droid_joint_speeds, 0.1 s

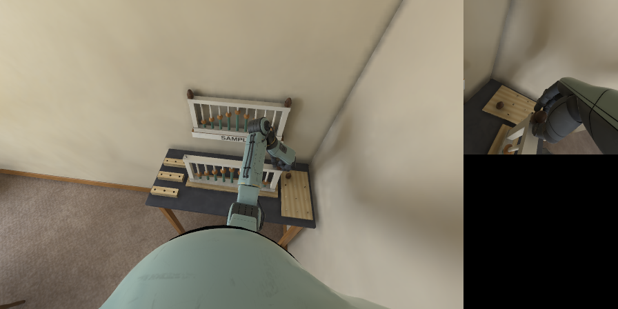R joints 21 29 81 -40 -109 83, 567 -318 1056, 0 -1 -100, -45 -89 1, 24, tips 16 33 149, 31 76 150, 7 76 150, -14 52 68. Torso joints 830. Base. Head -9 53. Camera 104 -12 1803, 60 -10 -79, -16 -99 0

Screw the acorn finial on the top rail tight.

[0.05, -0.17, 0.32, 0.12, 0.24, -0.47, 0.78, 0.000, 0.000, 0.000, 0.000, 0.000, 0.000, 0.000, 0.000, 0.000, 0.000, 0.000, 0.000, 0.000, 0.000, 0.000, 0.00, 0.00, 0.00]
